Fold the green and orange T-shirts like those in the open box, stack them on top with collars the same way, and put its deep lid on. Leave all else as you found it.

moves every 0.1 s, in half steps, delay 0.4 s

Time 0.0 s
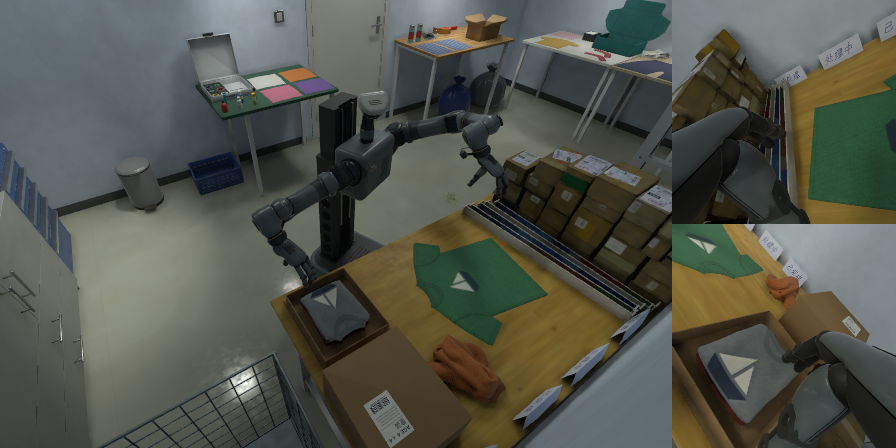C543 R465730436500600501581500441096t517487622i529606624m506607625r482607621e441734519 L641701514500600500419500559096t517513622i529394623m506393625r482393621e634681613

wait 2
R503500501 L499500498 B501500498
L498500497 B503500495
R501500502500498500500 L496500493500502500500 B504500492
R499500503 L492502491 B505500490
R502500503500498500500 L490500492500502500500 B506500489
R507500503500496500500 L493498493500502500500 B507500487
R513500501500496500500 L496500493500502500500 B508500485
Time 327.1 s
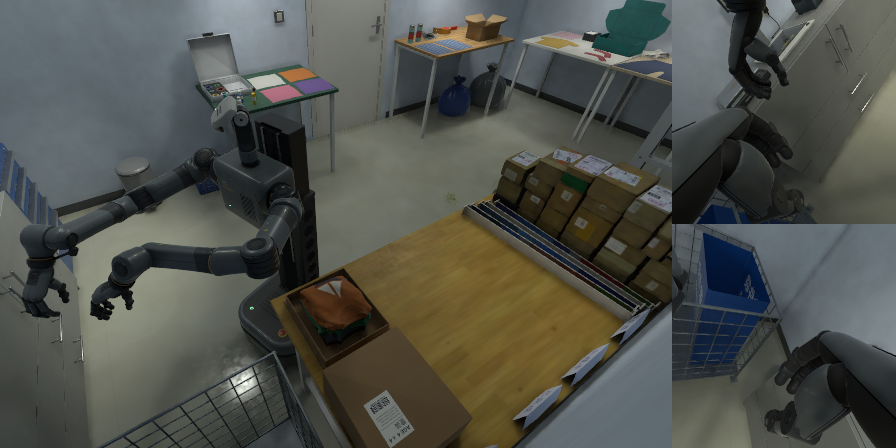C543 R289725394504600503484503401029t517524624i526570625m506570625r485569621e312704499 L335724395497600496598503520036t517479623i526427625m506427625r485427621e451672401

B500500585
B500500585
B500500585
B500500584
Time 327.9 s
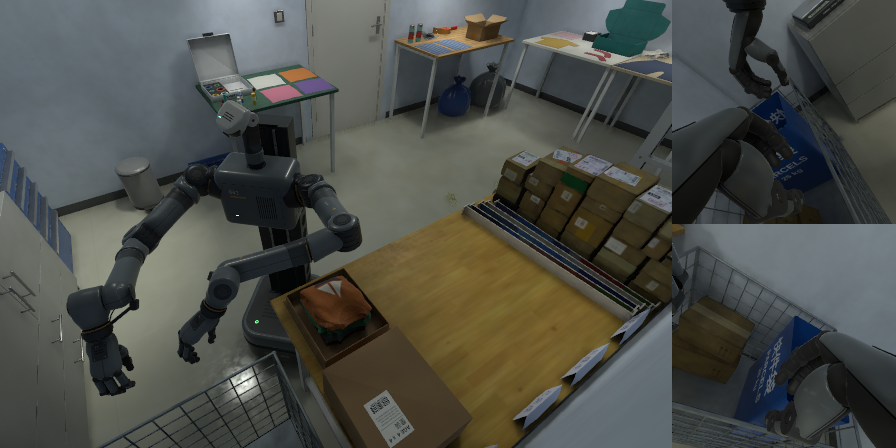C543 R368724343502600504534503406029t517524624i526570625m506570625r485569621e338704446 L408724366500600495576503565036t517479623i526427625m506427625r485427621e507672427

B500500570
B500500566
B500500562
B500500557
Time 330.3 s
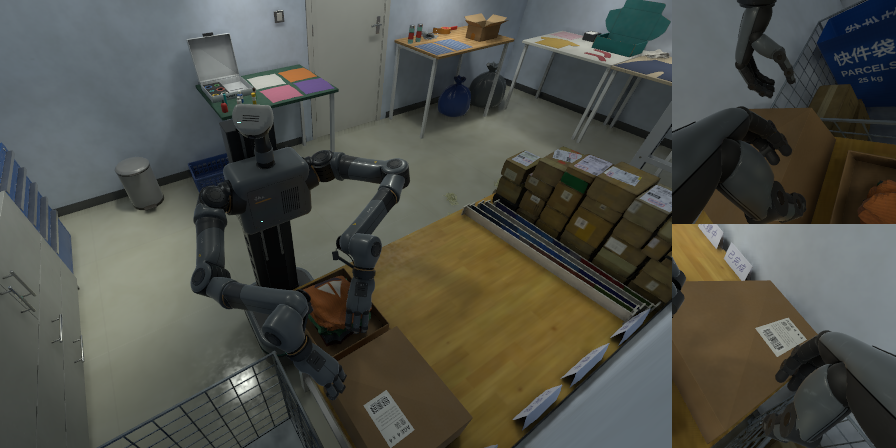C543 R492724344502600509582503444043t517517624i526577625m506577625r485577621e405704406 L511723387498600496514505599050t517486623i527420625m506420625r484420621e550672497

R500488493515518486500t500490498r499509500 L526490493499478522500
R500490493516520488500m500505500r500505500 L526490493499478522500m500498500
R500492493516520488500r500503500 L526490493499478522500
R500492493514520489500 L525492494499478522500
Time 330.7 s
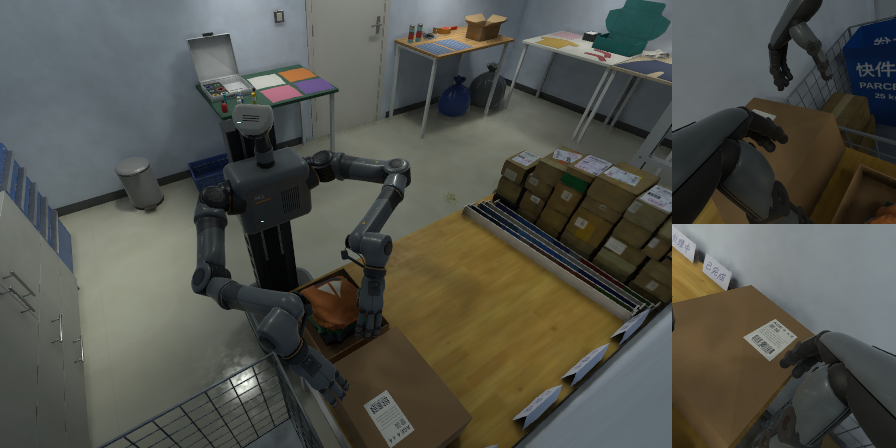C543 R493721343513597519573504432089t517495623i529601625m506599625r483599621e405704406 L516721385483598494497506600094t516509623i529398625m506397625r483400622e551673499

R500494493514518489500 L525494494499478522500
R500494493516518488500 L526494493499478522500
R500494493516520488500 L526496493499478522500
R500494493516520488500 L526496493499478522500e504500510
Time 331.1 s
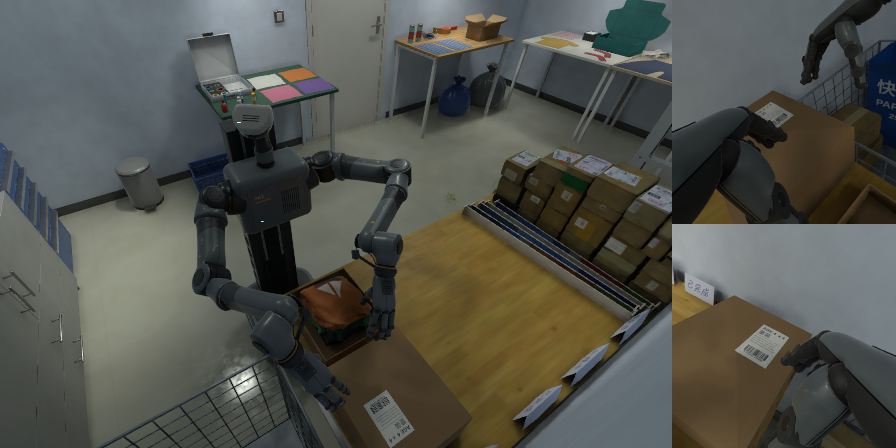C543 R493719341525593528563506423096t517488622i529602625m506607625r482606621e406704407 L521719383467594489479504598096t516512622i529398625m506393625r482394621e553675501

R501496494513518487500 L526496493499478522500
R501498494513518487500 L526496493499478522500
R500498493516520488500 L526498493499478522500
R500500493516520488500 L529500494499478522500
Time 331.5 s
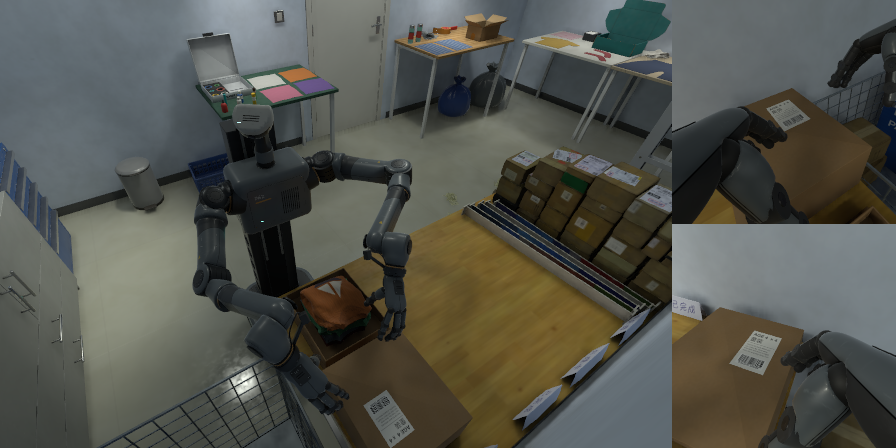C543 R494717340538586534552511415096t517487622i529602625m506607625r482607621e405705407 L526717382455587482463500593096t516512622i529398625m506393625r482394621e554677503

R501500494516520488500 L529500494499478522500
R501500494516518488500 L526500493499478522500
R500500493514518489500 L526502493499478522500
R500502493514520489500 L529502494499478522500
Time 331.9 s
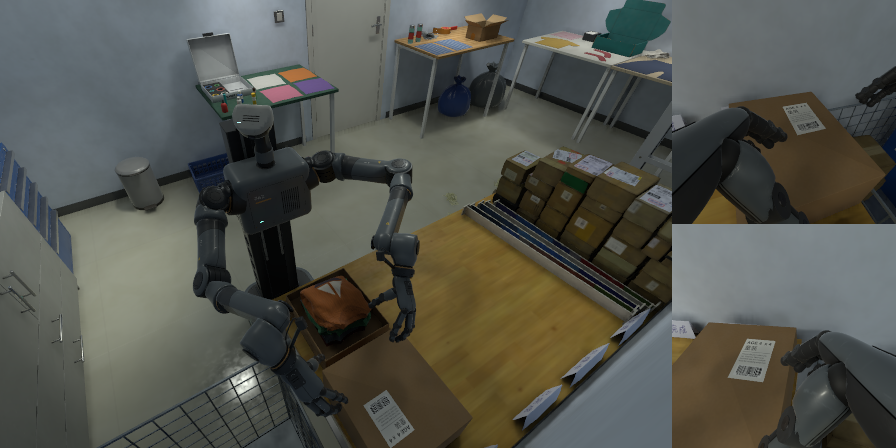C543 R495716338551578537540516410096t517487622i529602625m506607625r482607621e405708407 L532716380444579473448493585096t516512622i529398625m506393625r482394621e554677505

R501502494516520488500 L532502494498478520500
R501504494516520488500 L533504493499478522500
R501504494516518488500 L535504492499478522500
R501504494516518488500 L535504492499478522500
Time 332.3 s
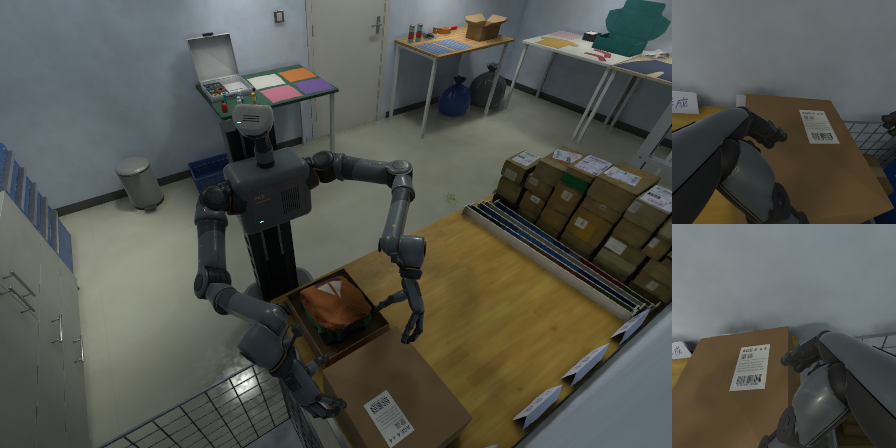C543 R495716337563569537528524407096t517487622i529602625m506607625r482607621e404711408 L538716378438568462436483575096t516512622i529398625m506393625r482394621e555679506

R501504494514520489500 L535506492499478522500e500502500
R501506494514520489500 L533506493499478522500
R501506494516520488500 L533506493499478522500
R501508494516518488500 L533508493499478522500
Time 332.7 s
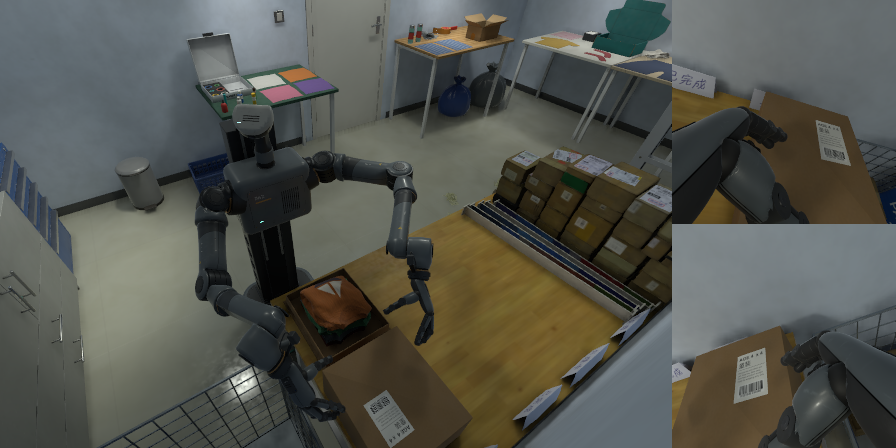C543 R496717336574558535517534407096t517487622i529602625m506607625r482607621e404714409 L546716376434557451428473564096t516512622i529398625m506393625r482394621e555681507

R503506493515518486500 L531506493499478522500
R503508493515520486500 L530508491498478520500
R501508494514520489500 L525510491498478520500
R501510494514518489500 L521510492499478522500
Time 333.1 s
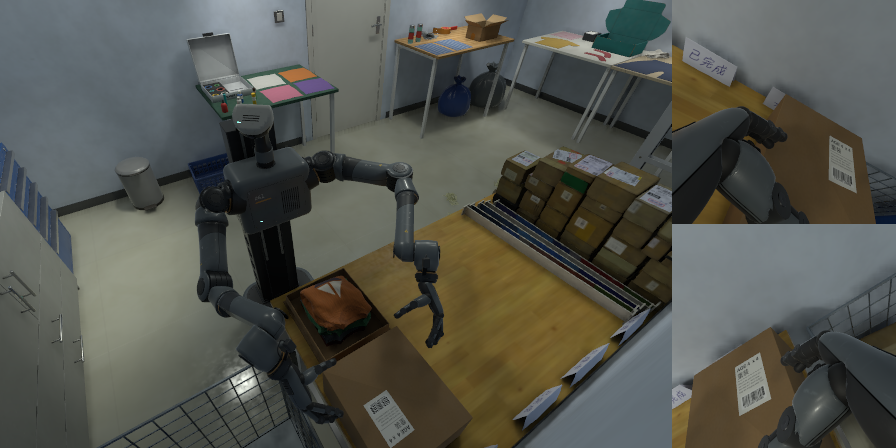C543 R497718334583547529507543410096t517487622i529602625m506607625r482607621e403718411 L553718374435546440424460552096t516512622i529398625m506393625r482394621e556683507

R504512495516518488500 L518510491499478522500
R506512494512516490500e500512507 L512512490500482519500
R506516494509512492500 L508518490501486513500
R507536493507508496500 L504534488500492507500
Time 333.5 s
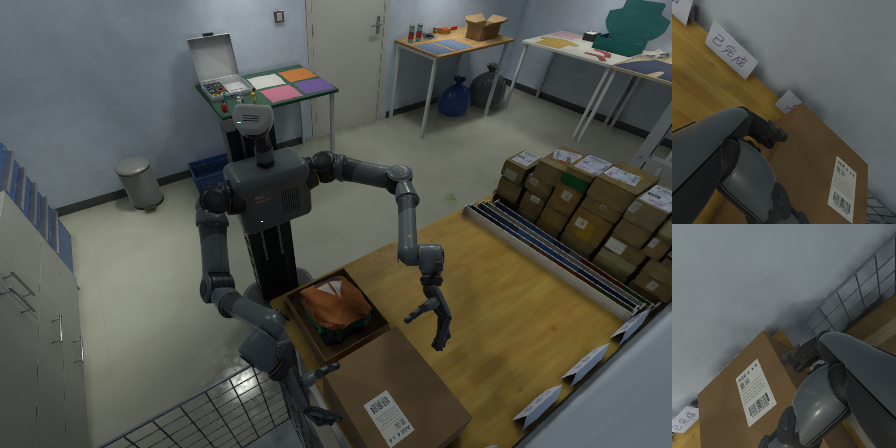C543 R498719332591536521498553415096t517487622i529602625m506607625r482607621e404722413 L560719372439535429424448540096t516512622i529398625m506393625r482394621e555685506

R511554495 L501554487499496503500e492520484
R512562497 L499562487
R512560497 L495560489
R508550497 L496548493
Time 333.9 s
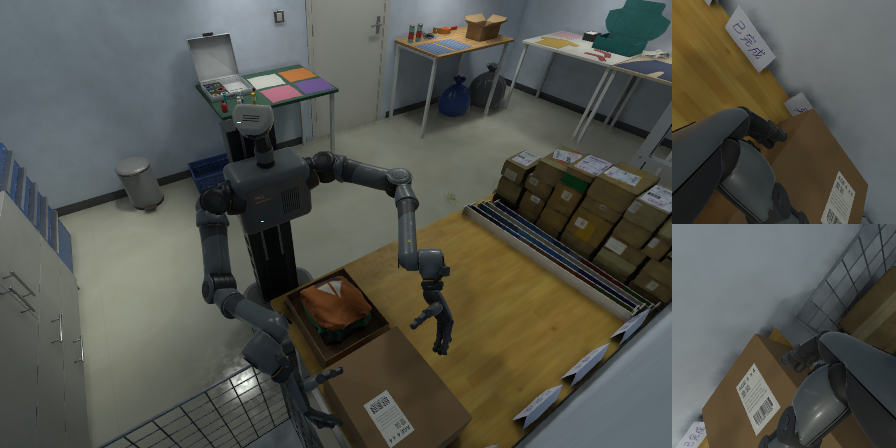C543 R499722331595528514494561421096t517487622i529602625m506607625r482607621e404724415 L562722369444528422427439530096t516512622i529398625m506393625r482394621e555687505

R504534500 L497532495
R503516501 L498516497
hold
hold
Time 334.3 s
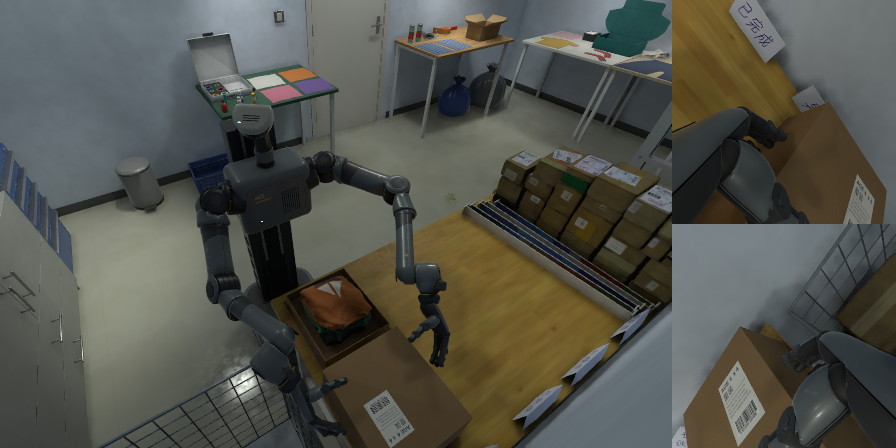C543 R502735330595527513493561421096t517487622i529602625m506607625r482607621e406727417 L562736367445527421427438530096t516512622i529398625m506393625r482394621e553693501

hold
hold
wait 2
R501498502
hold
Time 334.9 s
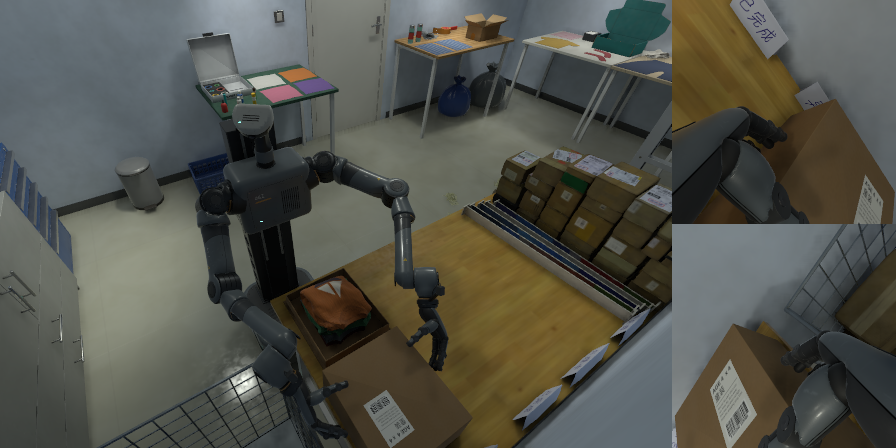C543 R502739330595528513493561421096t517487622i529602625m506607625r482607621e407728418 L562739366445527421427439530096t516512622i529398625m506393625r482394621e552695500

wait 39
R505500504 L493500497
R511500507 L489500493
R514500508 L486500492
R511500507 L487498494
R509500506 L490500495
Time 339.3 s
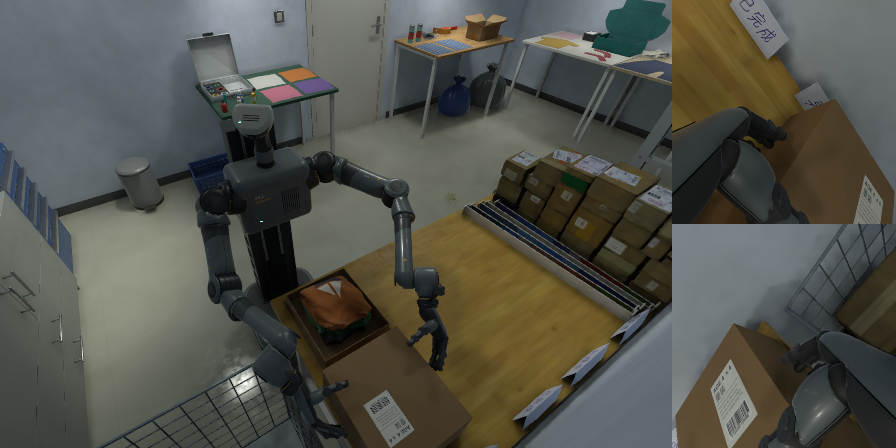C543 R503738330595528513493561421096t517487622i529603624m506607625r482607621e407728418 L562739366445527421427439530096t516512622i529397624m506393625r482394621e552695500

R508500505 L492500495
R508498505 L493498497
R505500504 L496498498
R504500502 L496500498
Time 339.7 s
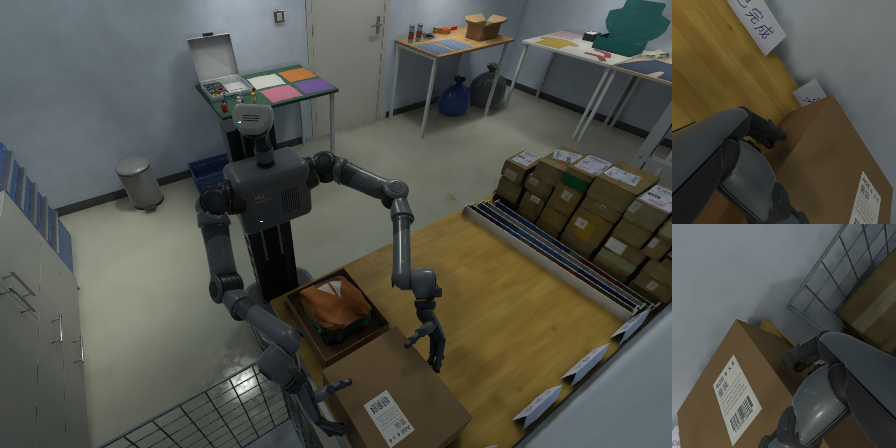C543 R505739332595528513493561421096t517487622i529604624m506607625r482607621e408728418 L559739365445527421427439530096t516512622i529396624m506393625r482394621e551696499

hold
R501498502 L497500499
hold
hold
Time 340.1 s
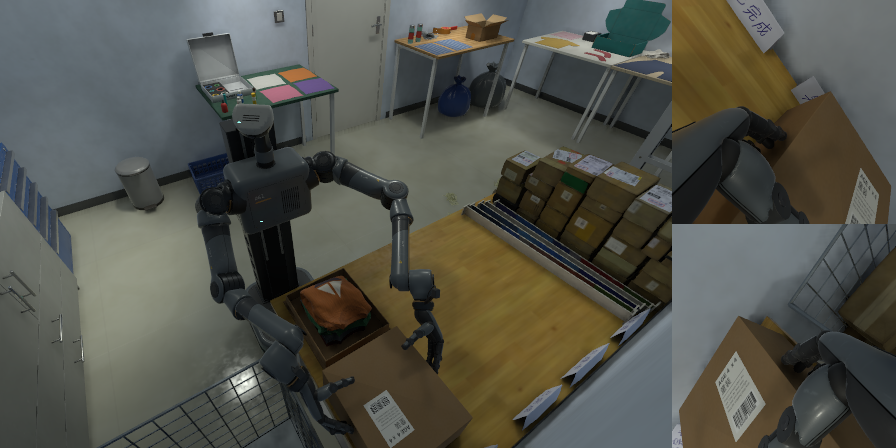C543 R507738332595528513493561421096t517487622i529604624m506607625r482607621e409728419 L558739364445527421427439530096t516512622i529396624m506393625r482394621e551696498

R500500500
hold
hold
Lm500499500
